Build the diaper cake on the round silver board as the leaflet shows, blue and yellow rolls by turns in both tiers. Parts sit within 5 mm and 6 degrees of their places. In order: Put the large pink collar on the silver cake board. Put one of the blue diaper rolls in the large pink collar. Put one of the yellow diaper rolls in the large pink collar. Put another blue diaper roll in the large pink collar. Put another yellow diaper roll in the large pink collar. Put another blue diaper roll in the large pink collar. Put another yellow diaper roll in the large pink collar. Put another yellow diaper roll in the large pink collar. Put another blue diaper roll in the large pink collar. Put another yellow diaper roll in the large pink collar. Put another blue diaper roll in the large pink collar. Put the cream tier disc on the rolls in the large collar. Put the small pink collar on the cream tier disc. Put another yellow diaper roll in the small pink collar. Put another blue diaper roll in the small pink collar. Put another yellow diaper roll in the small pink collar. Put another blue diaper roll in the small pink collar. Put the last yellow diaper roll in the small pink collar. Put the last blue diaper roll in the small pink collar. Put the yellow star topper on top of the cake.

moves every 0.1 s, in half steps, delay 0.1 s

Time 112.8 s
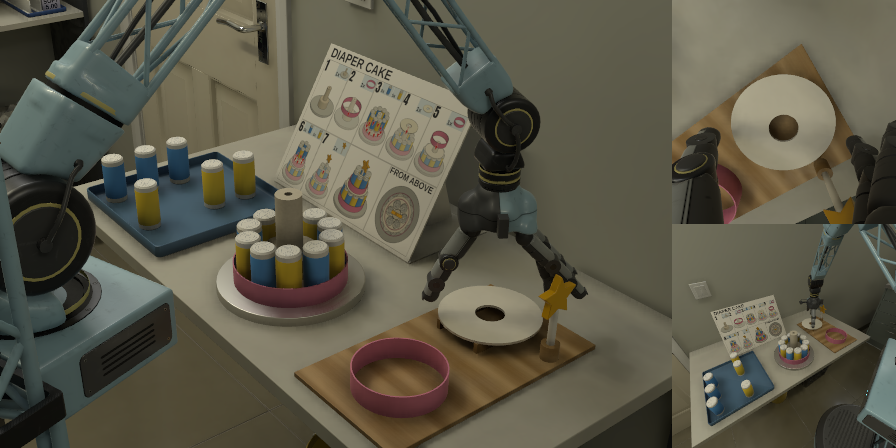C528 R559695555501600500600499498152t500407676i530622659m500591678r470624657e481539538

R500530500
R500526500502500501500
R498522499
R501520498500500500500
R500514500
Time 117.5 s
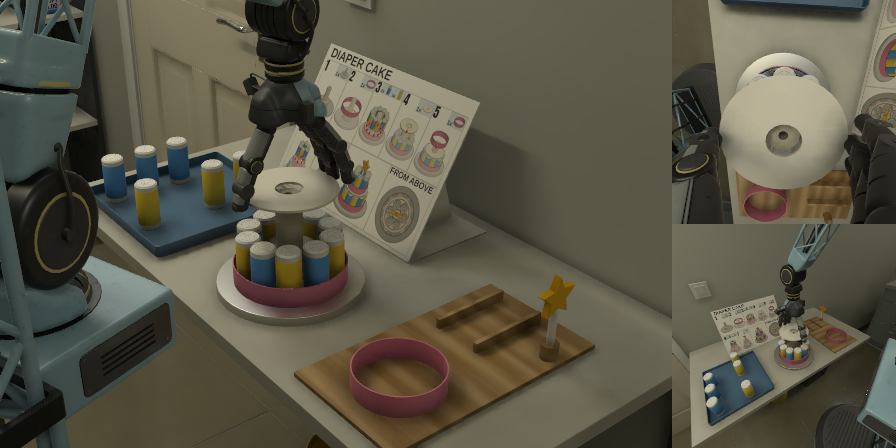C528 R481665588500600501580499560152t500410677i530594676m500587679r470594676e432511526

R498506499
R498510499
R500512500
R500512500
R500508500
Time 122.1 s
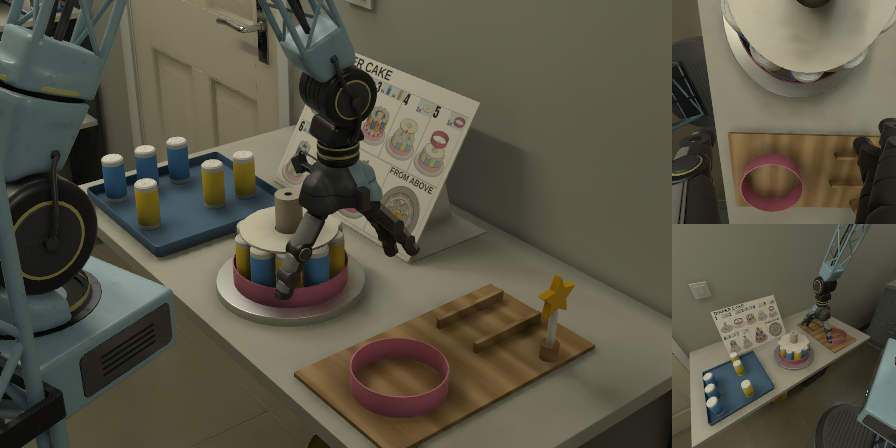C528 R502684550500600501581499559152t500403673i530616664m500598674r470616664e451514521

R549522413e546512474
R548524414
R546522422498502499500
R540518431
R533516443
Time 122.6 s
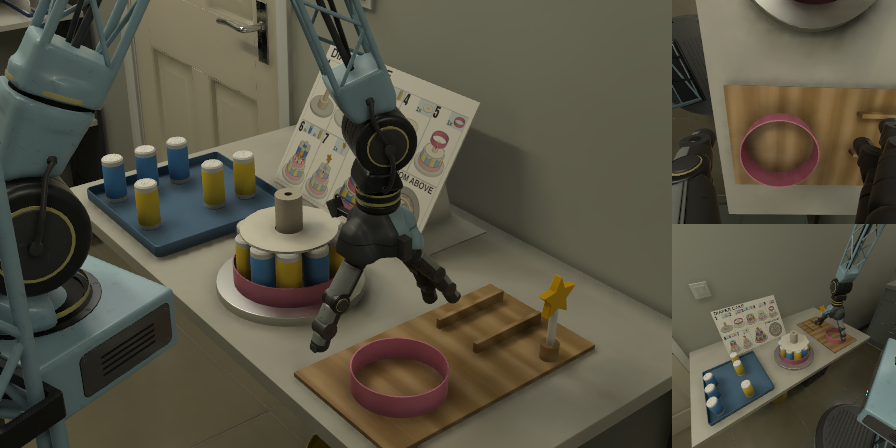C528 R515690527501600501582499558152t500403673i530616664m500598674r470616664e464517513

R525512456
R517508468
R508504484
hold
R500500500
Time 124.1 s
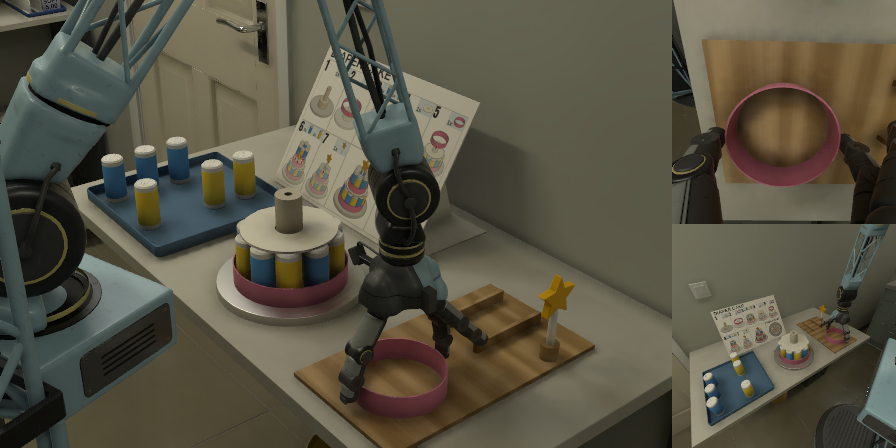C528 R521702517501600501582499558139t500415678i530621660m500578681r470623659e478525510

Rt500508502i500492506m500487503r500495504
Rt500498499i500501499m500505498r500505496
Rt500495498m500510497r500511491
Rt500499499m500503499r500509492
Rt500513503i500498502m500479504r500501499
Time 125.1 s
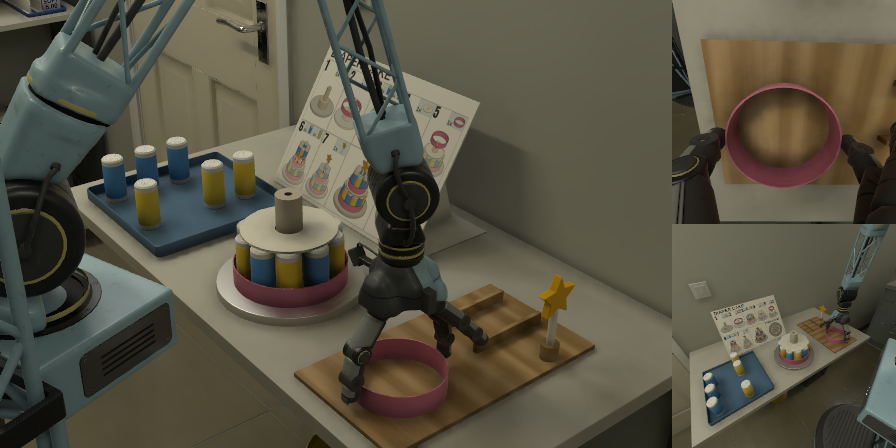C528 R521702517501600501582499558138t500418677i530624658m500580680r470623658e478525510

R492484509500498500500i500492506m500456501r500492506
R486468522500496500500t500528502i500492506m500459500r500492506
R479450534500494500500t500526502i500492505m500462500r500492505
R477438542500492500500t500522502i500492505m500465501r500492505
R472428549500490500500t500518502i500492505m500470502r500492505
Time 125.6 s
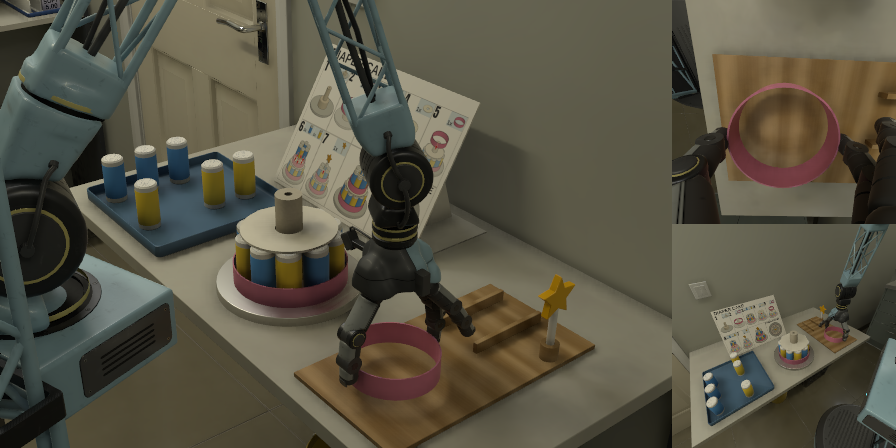C528 R518695522501600501580499560128t500423678i530611668m500574680r470611667e471521511

R469422554499490502500t500514502i500492505m500476502r500492505
R469422558499490502500t500510502i500492505m500482502r500492505
R469422558502488501500t500508502i500493504m500486502r500492504
R468424560502488501500t500506501m500489501
R467426562499490502500t500505501m500491501
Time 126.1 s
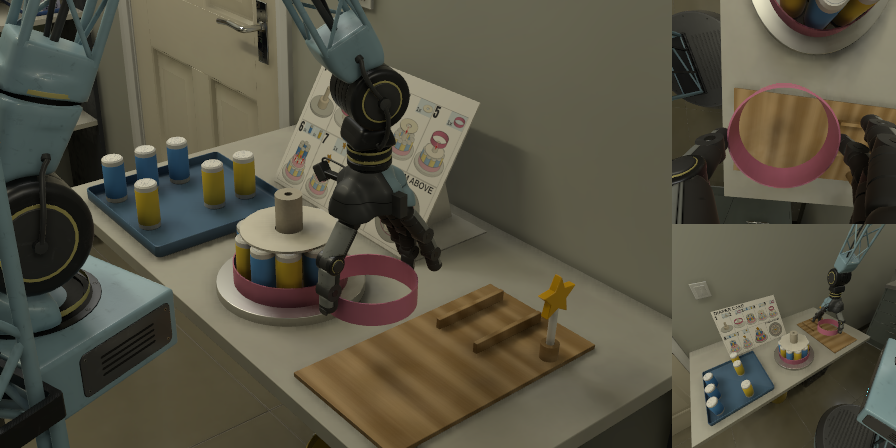C528 R510672538502600501573498568130t500422677i530599675m500575680r470598675e445509508

R464432567499490502500t500509502i500499500m500486502r500498501
R460438569501488503500t500515503m500478503
R458446575502488501500t500517503i500499500m500474503
R455456580502490501500t500519503i500498501m500471503
R452472586501488503500m500470502
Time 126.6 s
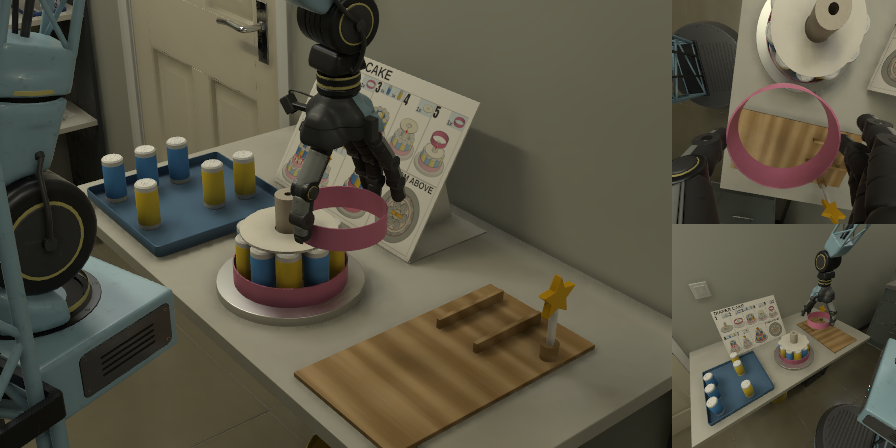C528 R499655557502600501565498576129t500422677i530596676m500574680r470595676e432505505

R451488587499488502500t500520502m500470502
R451502587500490500500
R451512583502490501500m500471502
R458516573502490501500
R468520560502492501500t500517502m500473502
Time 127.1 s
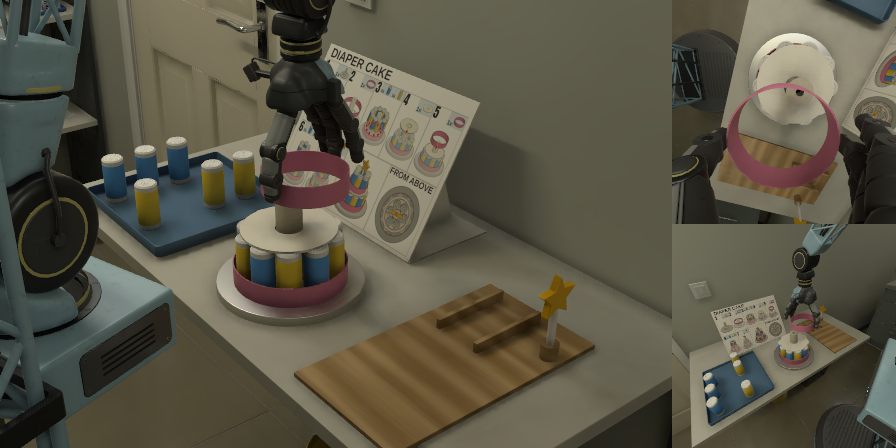C528 R486654580501600500557499582128t500423677i530595677m500574680r470595676e432507514

R475522544502494501500t500516502m500474502
R484524526t500515502m500476502
R494516510m500477502
hold
Rt500514502m500478502
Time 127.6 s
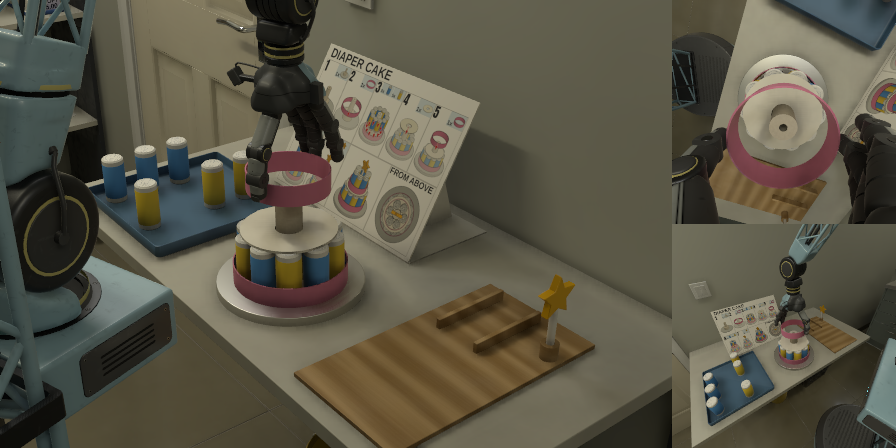C528 R481659589500600501554499584128t500423677i530595677m500574680r470595676e434509519

hold
R500502500
R501516498
R499534497502500501500
R501548498
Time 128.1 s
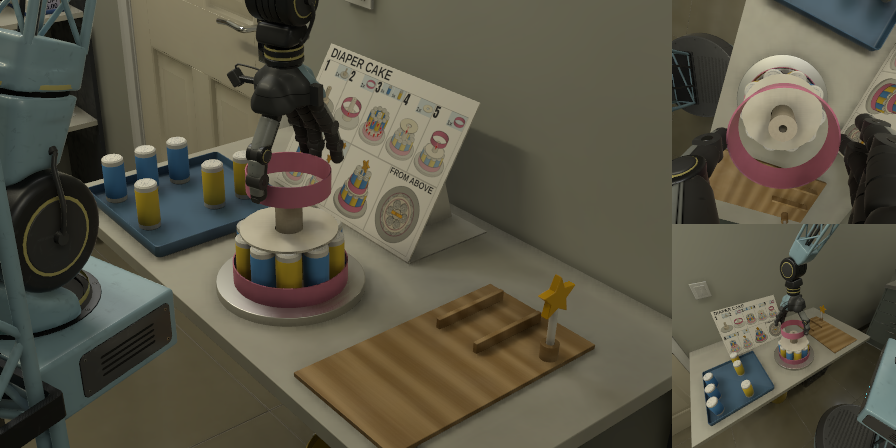C528 R481660588500600501555499584129t500423677i530595677m500575680r470595676e435509520

R501550498
R501546498
R501538498
R499530497
R498524499
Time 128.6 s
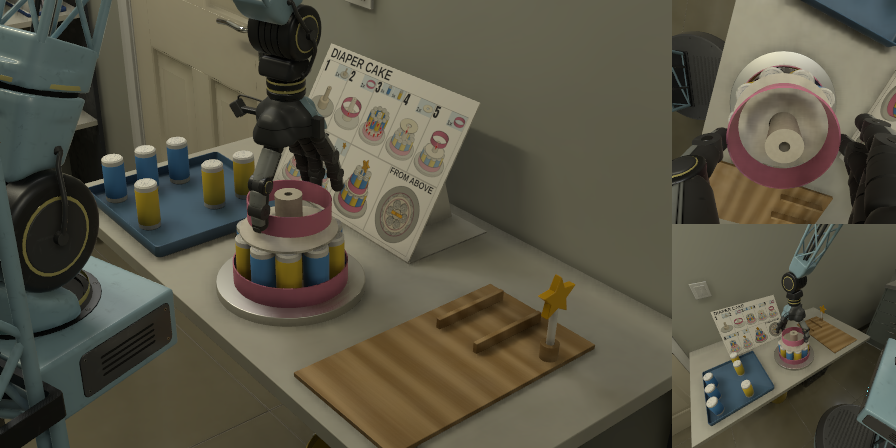C528 R481673588500600502555499584129t500423677i530595677m500575680r470595676e440513527

R500514500
hold
hold
hold
R500500500t500511502m500483502
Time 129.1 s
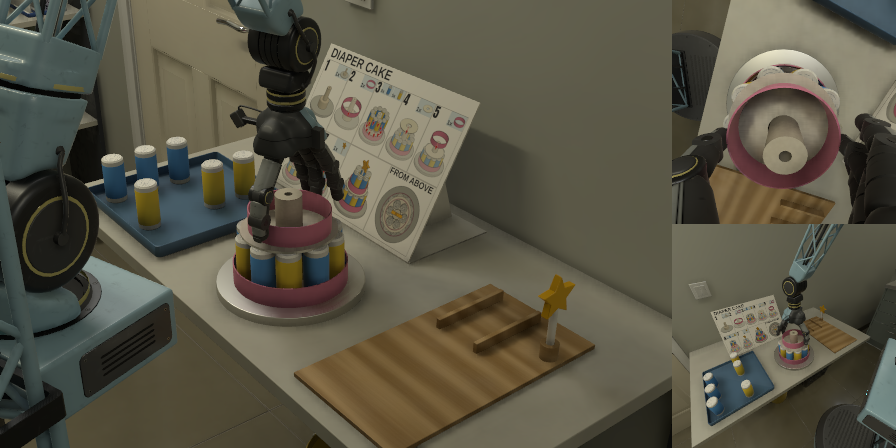C528 R481676588500600502555499584129t500423677i530595677m500575680r470595676e442514529

R500502500t500504501m500494501
Rt500499500m500500501
Rm500500501
Rt500499500m500500501
hold
R500496500t500498501m500501500
R500492500t500493501i500509496m500506500r500508496
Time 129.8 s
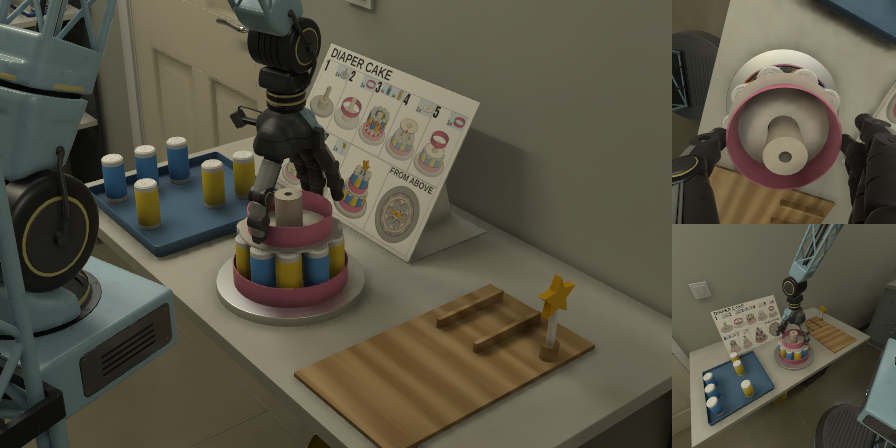C528 R481676588500600502555498584135t500420677i530595677m500578680r470595676e442514529

R500484500t500489500i500517491m500511499r500517491
R500476500i500517490r500520488
R500466500t500496499i500513491m500504499r500519487
R500460500t500499499i500511492m500501499r500512490
R500454500i500511491r500509493
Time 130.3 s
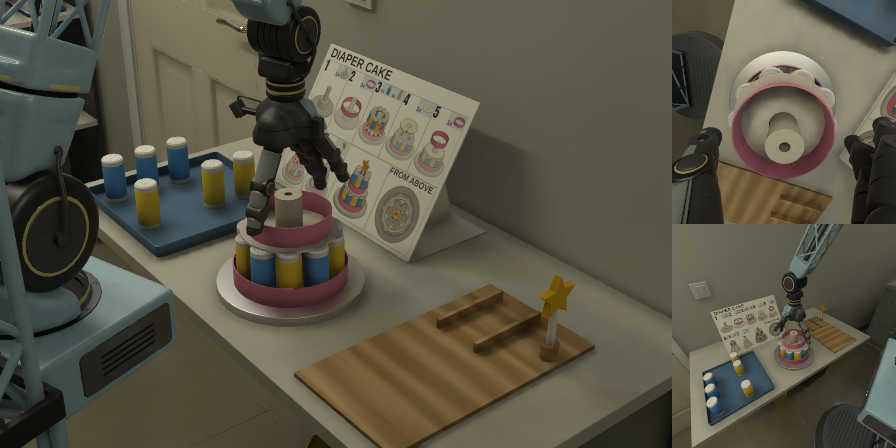C528 R481671588500600502555498584152t500409677i530612667m500589679r470615665e439512526

R498454499i500508493
R500470500i500504496r500503497
Ri500505496r500501499
hold
hold
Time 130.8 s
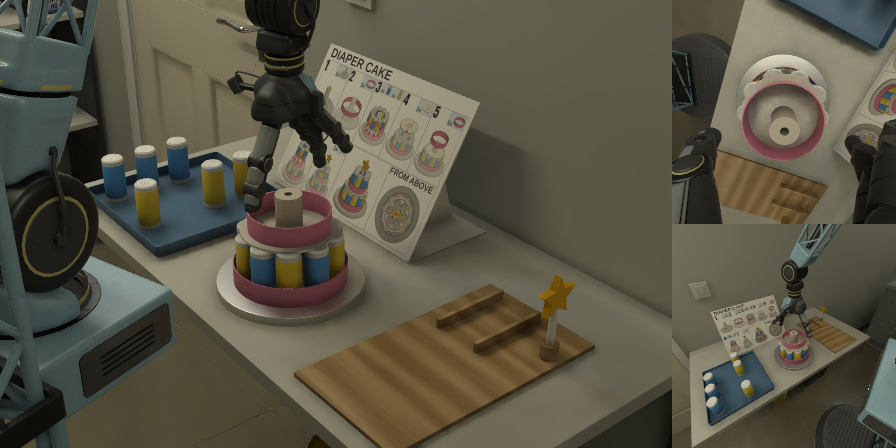C528 R481662588500600502555498584152t500409676i530622659m500589678r470624657e436510520

R488504519502498501500t500502500m500498500
R478508540502496501500t500505500m500495500
R467514557501494498500t500508500m500492500
R460516569501492498500t500510500m500491500
R455516580501492498500t500510500m500490500
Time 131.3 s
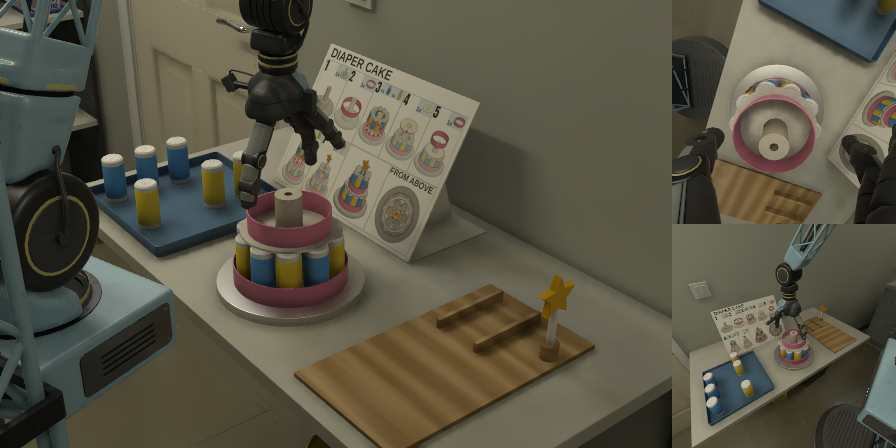C528 R475665597500600503552498586144t500415676i530625657m500582678r470625657e436512527

R451520587501492498500t500508500m500490500
R449520591501490498500t500507500m500489500
R449520591503490499500t500506499m500489499
R450520589503490499500t500506499m500489499
R448520588503490499500t500507500m500489500
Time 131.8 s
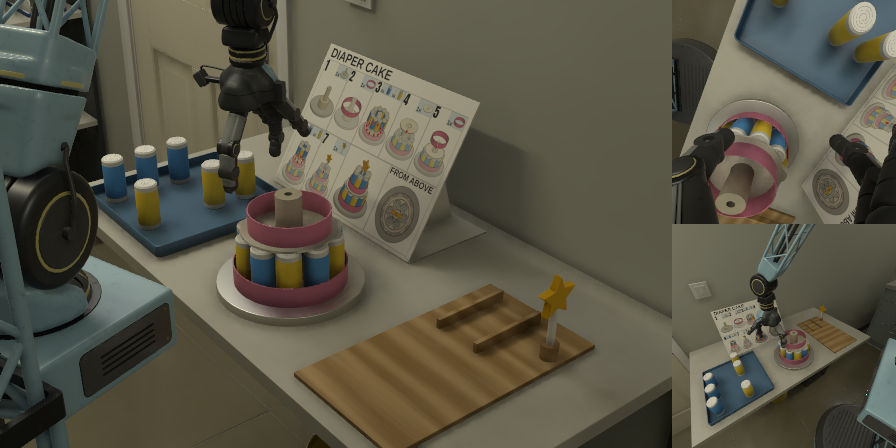C528 R464669619501600503545497589118t500426676i530625657m500567678r470625657e435518541

R447518590504490498500t500508500m500489500
R450518589504490498500t500509500m500489500
R451520587503490499500t500509500m500489500
R452520586503492499500t500509500m500495500
R456516576503492499500t500509500m500495500
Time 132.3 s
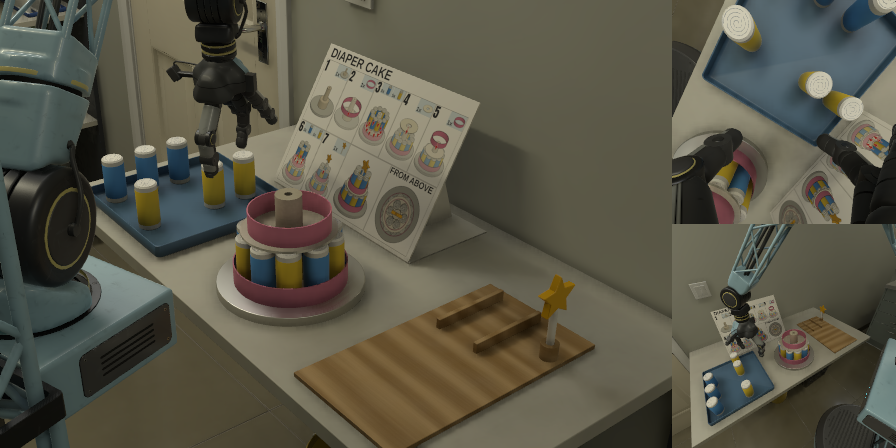C528 R450675644501600504536496593091t500437676i530625657m500550678r470625657e431528557

R464512562503492499500t500509500
R474510545t500509500
R482508533503498499500t500499500m500498500
R490502517503498499500t500505500i500497503m500488499r500497503
Rt500501499i500499500m500500501r500499500
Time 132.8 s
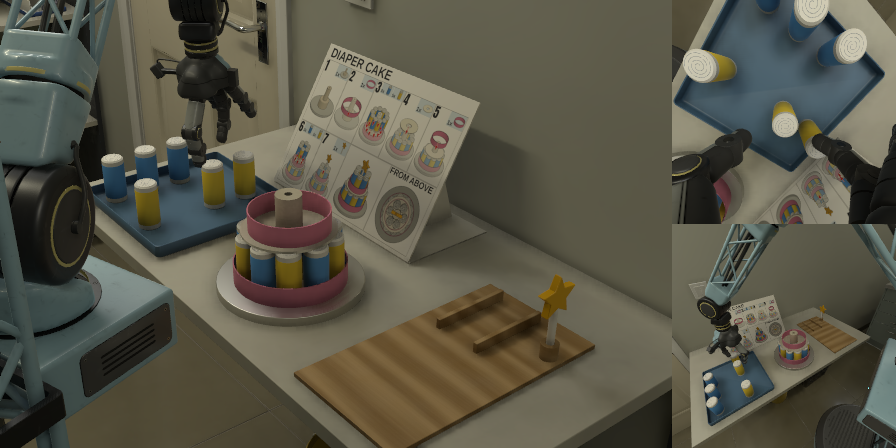C528 R441678660502600505532495595075t500447676i530625657m500546678r470625657e428536567

Rt500504500
Rt500504500i500501499m500506501r500501499
R500504500t500502500m500497500
R501516498t500504500m500492499
R499532497t500507500m500488500
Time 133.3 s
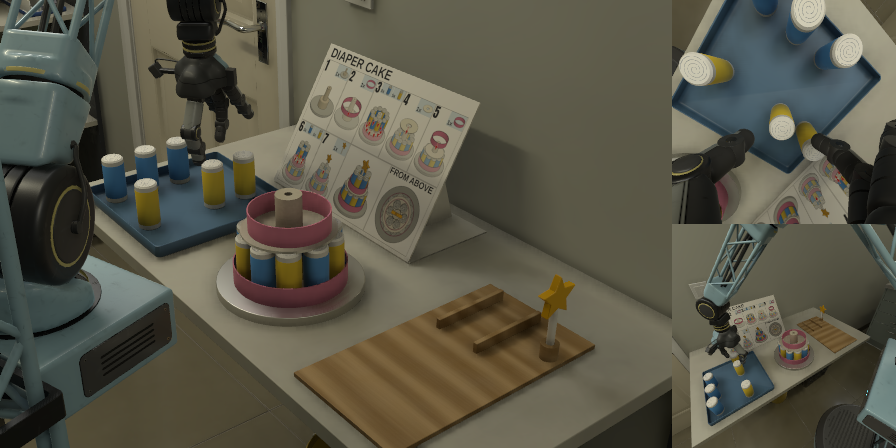C528 R441679660502600506531494595069t500451676i530622660m500543679r470622659e428536568

R499540497t500510500m500488500
R500538500t500511500m500489500
R500528500t500512500m500495500
R500518500t500508500
R500508500t500506498i500501499m500488497r500501499
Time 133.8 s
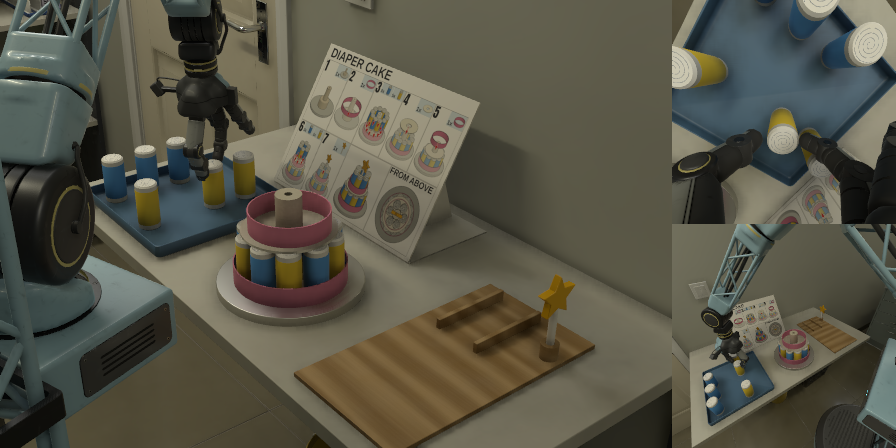C528 R441688660502600505531494595043t500462676i530623659m500529678r470623659e429540572

Rt500501500i500502498m500498500r500502498
Rt500504499m500495499
R499496497t500512497i500499501m500487495r500499501
R499478497t500518495i500495504m500476491r500495504
R501456498i500492506r500492507
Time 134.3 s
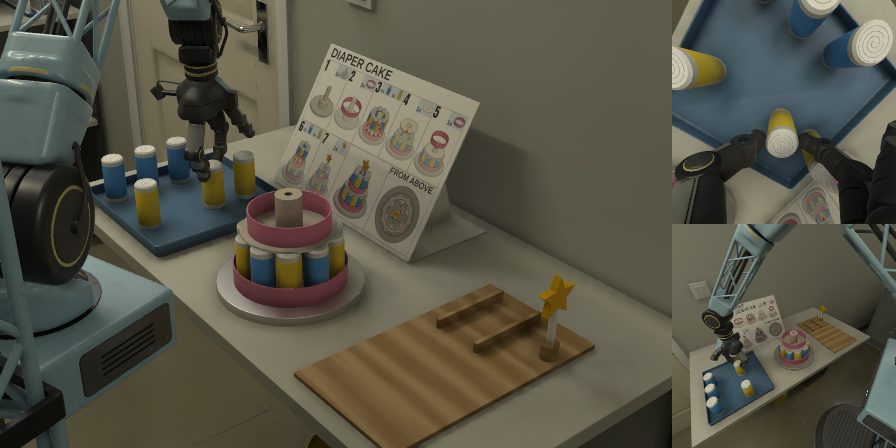C528 R441688660502600506531494595035t500467675i530621660m500526678r470621660e428539571

R508436491t500515496i500491507m500479493r500491507
R516426477500502500500t500513497i500492506m500481494r500492506
R533430457500506500500t500511497i500492505m500484495r500493505
R545440438499508502500t500509498i500495503m500486496
R554450428499508502500t500507498i500496503m500488496r500497502
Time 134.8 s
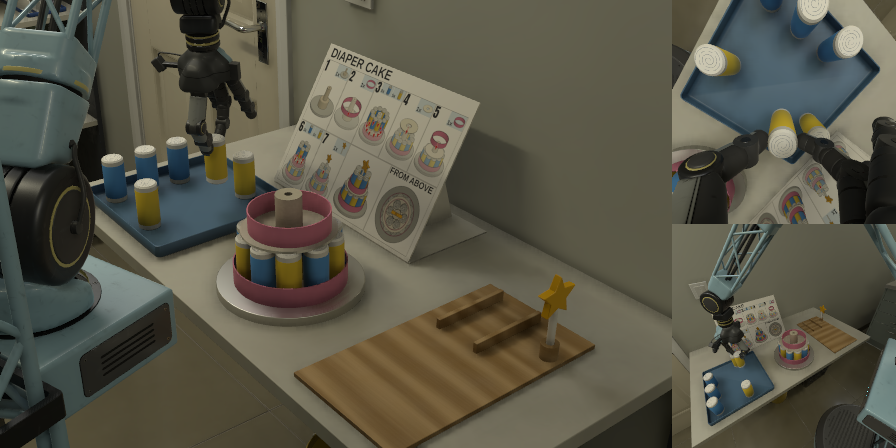C528 R444672655502600506533493594032t500470675i530609669m500525677r470610669e429531561

R559456424500508500500t500506499i500494503m500490497r500498501
R557458422498508499500i500496502m500491497
R557458422497508501500t500505499i500501499r500498501
R559458424497508501500m500492498r500496502
R560458422499510502500
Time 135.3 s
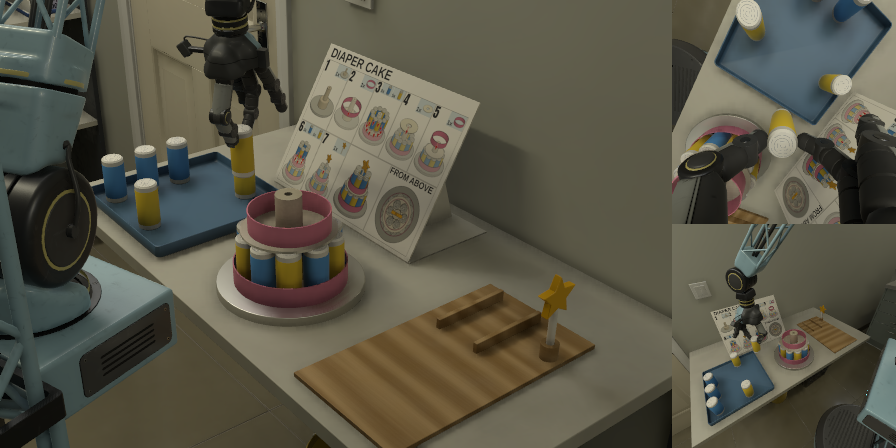C528 R461659632502600506540493591033t500469676i530600675m500525678r470606671e432517539

R557458422499510502500m500493498r500496502
R557458422498508499500t500505499r500496502
R559460424498508499500r500496502
R557460422497508501500r500496502
R559458424497508501500
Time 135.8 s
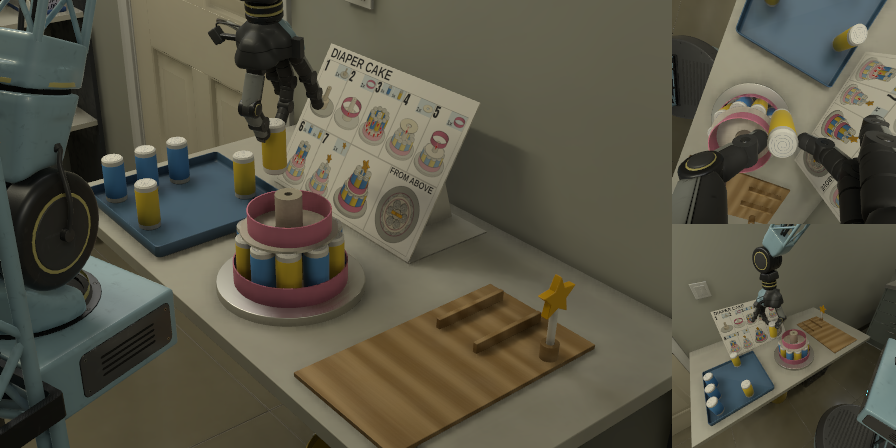C528 R477647611503600506548493588034t500468676i530603674m500526678r470600674e432509522

R555460426498508499500
R547466435500508500500
R540472447499506502500
R531478461497504501500
R521484473498504499500
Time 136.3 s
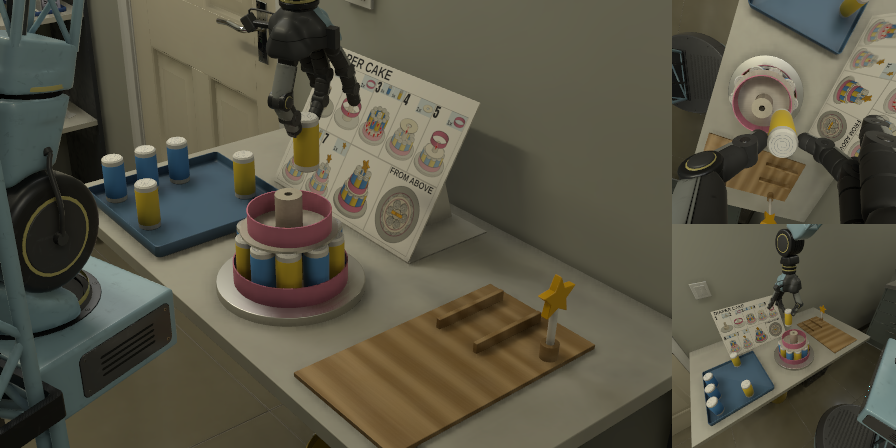C528 R489638594503600506553494585034t500468676i530603674m500526678r470598675e430506511

R509492485
R503498495
hold
hold
R501504498497500501500
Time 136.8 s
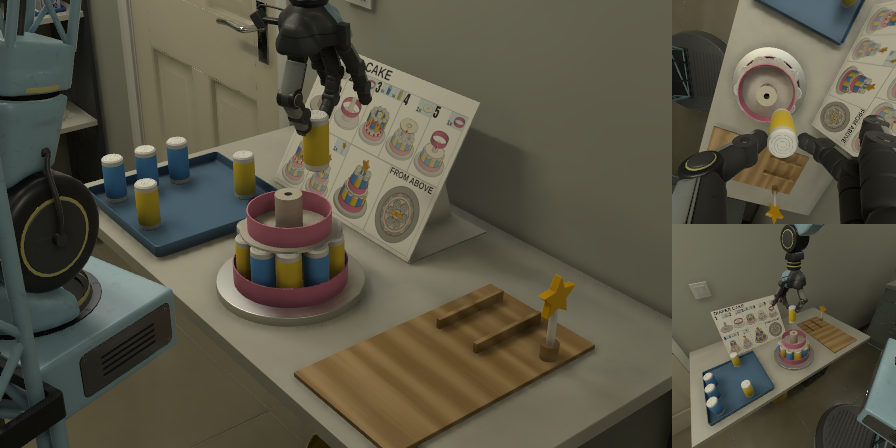C528 R492636590503600505555494584034t500468676i530603674m500526678r470598675e429506509

R501510498494500501500
R502526501
R500540500
R499548497
R498550499
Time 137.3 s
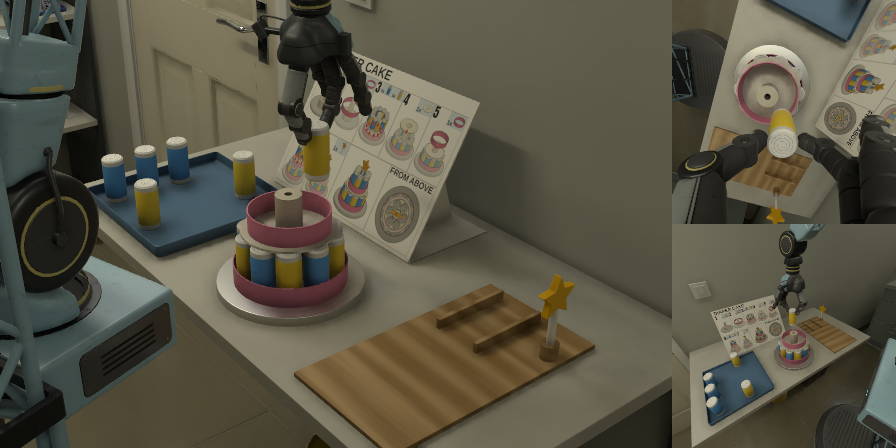C528 R492642590502600503555496584034t500468676i530603673m500526678r470598675e432507513

R498550499
R498550499
R500548500
R500546500
R500540500
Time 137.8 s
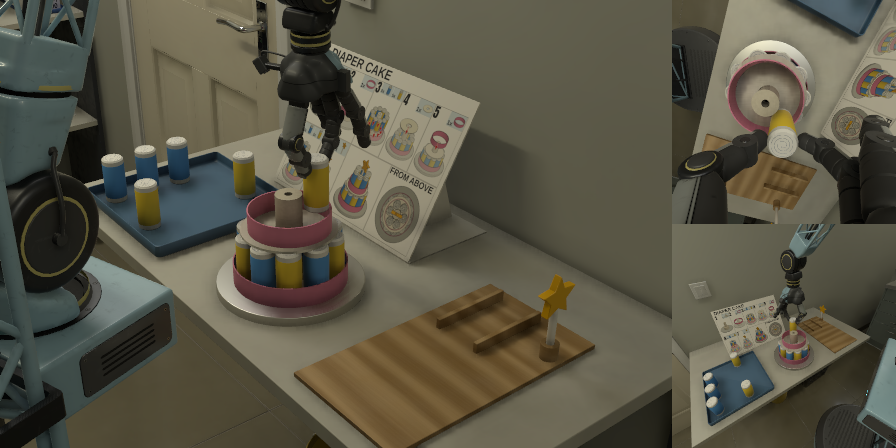C528 R492657590502600503555497584034t500468676i530603673m500526678r470598675e438510521

R500530500
R500516500
hold
hold
Rt500503499i500503498m500496499
